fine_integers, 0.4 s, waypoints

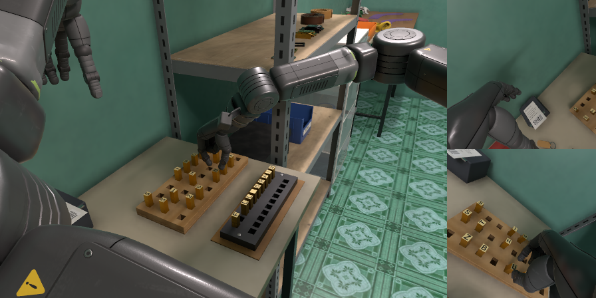R 609 -102 855, 0 0 -100, 98 22 0, 9, tips 15 30 124, 16 64 125, 7 44 74, -10 40 66, -22 39 59. L 620 161 1133, 0 0 -100, -100 0 0, 96, tips 15 12 123, 21 -106 124, 4 -106 125, -13 -107 122, -28 -104 102. Base. Camera 139 345 1283, 60 -61 -51, -73 -68 -5
60937,-10245,85533,19640,24514,-33,896,1535,2979,12429,1556,6376,12544,659,4373,7370,-1001,4020,6580,-2162,3929,5933,62016,16124,113281,22208,-22203,-32,9600,1507,1199,12309,2108,-10566,12423,400,-10620,12530,-1252,-10689,12155,-2813,-10438,10221,0,0,0

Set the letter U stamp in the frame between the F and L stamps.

60891,-10249,83186,19623,24527,-37,283,1535,3479,12429,1556,5876,12544,656,4378,7386,-1003,4026,6596,-2143,3928,5936,62034,16103,113278,22214,-22211,-48,9600,1508,1197,12309,2108,-10566,12423,400,-10620,12530,-1252,-10689,12155,-2813,-10438,10221,1,2,0
